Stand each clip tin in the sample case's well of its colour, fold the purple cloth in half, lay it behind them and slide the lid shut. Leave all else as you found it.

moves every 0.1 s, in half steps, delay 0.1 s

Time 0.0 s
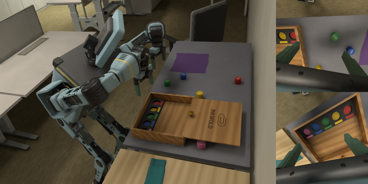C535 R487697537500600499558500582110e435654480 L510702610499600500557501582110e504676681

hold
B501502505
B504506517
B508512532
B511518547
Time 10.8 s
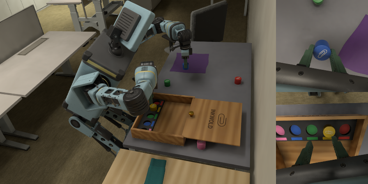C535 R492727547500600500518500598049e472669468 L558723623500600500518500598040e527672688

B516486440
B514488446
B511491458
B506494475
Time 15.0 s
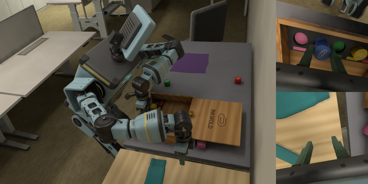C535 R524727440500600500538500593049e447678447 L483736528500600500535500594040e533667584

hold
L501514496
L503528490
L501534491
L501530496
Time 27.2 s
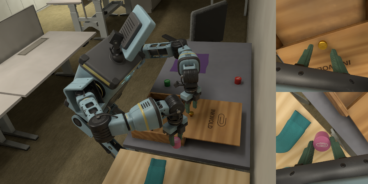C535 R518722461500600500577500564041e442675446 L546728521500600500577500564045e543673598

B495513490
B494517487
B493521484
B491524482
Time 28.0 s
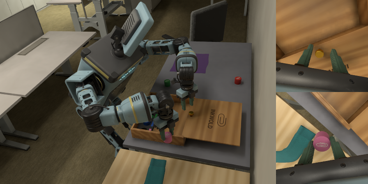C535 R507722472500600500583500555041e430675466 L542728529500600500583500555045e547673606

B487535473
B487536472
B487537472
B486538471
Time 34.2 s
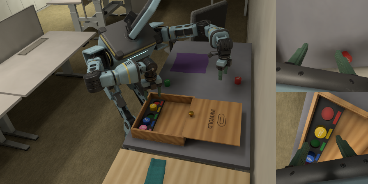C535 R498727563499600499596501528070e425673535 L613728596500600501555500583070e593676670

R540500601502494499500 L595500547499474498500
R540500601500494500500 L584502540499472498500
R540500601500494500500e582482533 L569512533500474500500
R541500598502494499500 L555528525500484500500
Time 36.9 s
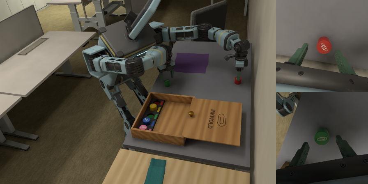C535 R521743625500600500591500542068e475677563 L637744609500600500535500594065e595684672

R499536503 L502540506
R498522501 L501524504
hold
hold
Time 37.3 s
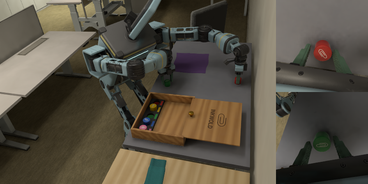C535 R521748625500600500591500542057e476680563 L637750610500600500535500594057e595687673

R500500500500500500472 L500500500500500500471
L500500500
hold
hold
hold
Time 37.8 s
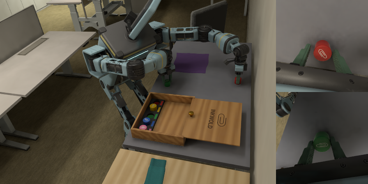C535 R521748625500600500591500542040e476680563 L637750610500600500535500594057e595687673

hold
hold
hold
hold
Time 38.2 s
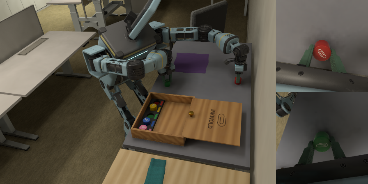C535 R521748625500600500591500542040e476680563 L637750610500600500535500594040e595687673

hold
R501478502 L500478500
R498452501 L498452501
R494430494e487458494 L491426499e497462510
R486418486e479452488 L482416496500498500500e497456510
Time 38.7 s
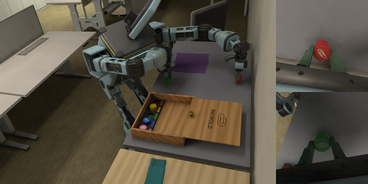C535 R521742625500600500591500542040e475677563 L637743610500600500535500594040e595685673

R470428470e462460471 L463428490500494500500
R452450455e449474457 L444452486500490500500
R436472440e434486445 L423474480500482500500
R429490430e421498437 L407490476501476502500
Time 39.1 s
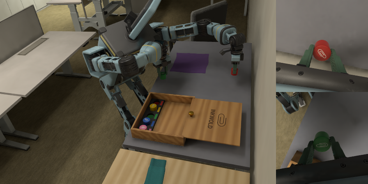C535 R511727615500600500591500542040e463668554 L625729607501600500527500596040e595676677

R425500425e413504439 L400498474501476502500
R423502425e406506444 L397500473500476500500
R423502425e400506450 L395500473500476500500
R424502427e394506457 L395502473501478502500
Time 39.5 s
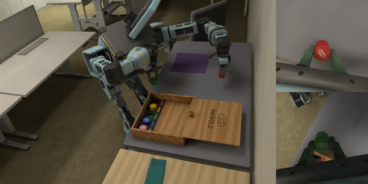C535 R494727599500600500591500542040e442669541 L602728600501600500509500600040e594674676

R425500427 L395502473499478503500
R425500425 L395502473499478503500
R423500425 L396500475501476502500
R424500427 L395500473500476500500
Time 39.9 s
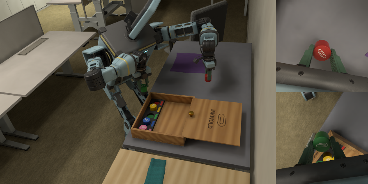C535 R478727582500600500591500542040e416673535 L579728594500600500492500600040e592673670

R424500427 L395500473500478500500
R424502427e378516513 L395502473500478500500e476482443
R425500425 L395502473500476500500
R425500427 L397500473500476500500
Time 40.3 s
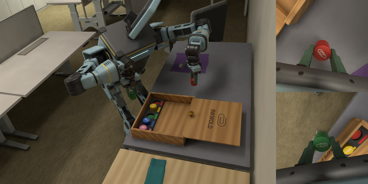C535 R461727566500600500591500542040e389677537 L556729588501600500474500597040e587669657

R426500428500500500500 L398500474499478503500
R430500433 L398500474499478503500
R443500446 L396500475500476500500e452482436
R459500461 L397502473500476500500
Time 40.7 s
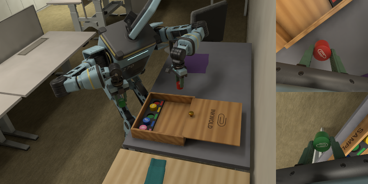C535 R446727551500600500591500542040e369682545 L533728582500600500458500591040e578667643

R479500478 L397502473500478500500
L398502474498478501500
L402500475498476501500
L411502476498478501500
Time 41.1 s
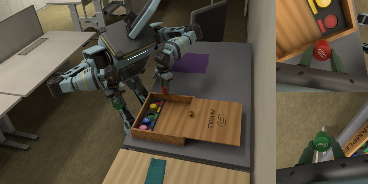C535 R444727548500600500591500542040e367682546 L511729576501600500442500582040e564665629

L429516480500484500500e446500460
L453530487500492500500e463506473
L476540493
L493544498
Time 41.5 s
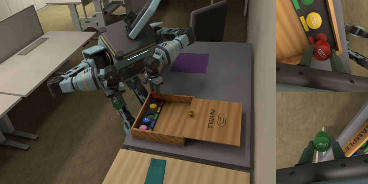C535 R444727548500600500591500542040e367682546 L499734573501600500436500577040e556667622

L498528501
R498500501
L500500500
hold
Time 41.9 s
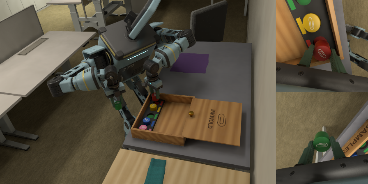C535 R443727548500600500591500542040e366682547 L499738573500600500436500577040e556669622

L502502499
L504512494
L506524492
L504528494
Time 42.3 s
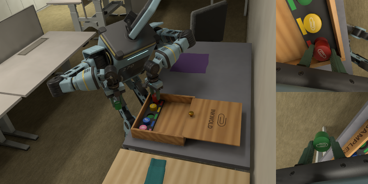C535 R443727548500600500591500542040e366682547 L500741572501600500436500577040e556671621

L501526497
L500526500
L501522502
L500512500
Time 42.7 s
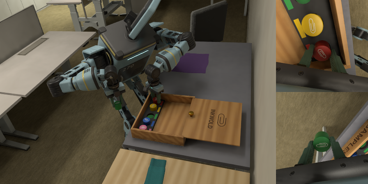C535 R443727548500600500591500542040e366682547 L500747572501600500436500577040e556674621

hold
L500502500
hold
L500502500500498500510
L500502500500498500509
L500502500500500500500
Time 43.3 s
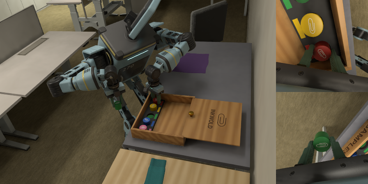C535 R443727548500600500591500542040e366682547 L500747572500600500436500577048e556674621

hold
L500496500
L500480500
R504500499 L500460500
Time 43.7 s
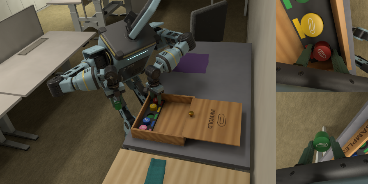C535 R443727548500600500591500542040e366682547 L500746572500600500436500577049e556674621

R522500496500496500500 L501438502
R547500494500492500500 L506426504
R574500489500488500500e574484463 L522438514e505478507
R594500484500484500500e592482461 L539460527e535470534
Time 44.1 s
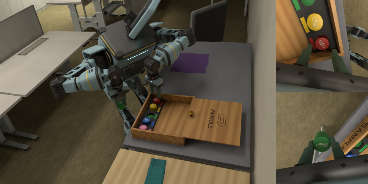C535 R453727547500600500588500547040e376681541 L502731573501600500436500577049e558667624

R604498482500484500500e606486463 L561480540
R607498484500484500500e606490469 L574492548
R605500484499482498500e603492479 L580498552
R598504484499482498500e597496487 L577500551
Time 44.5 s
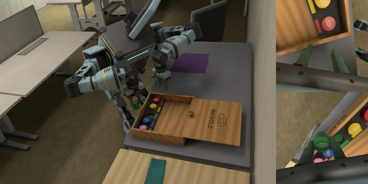C535 R476727544499600501581500558040e400678534 L517728583500600500436500577049e571664636

R576518488499486498500e574502493 L561500542
R554532492499492498500e552510497 L542500528
R528542494499496498500 L520500514
R509544497
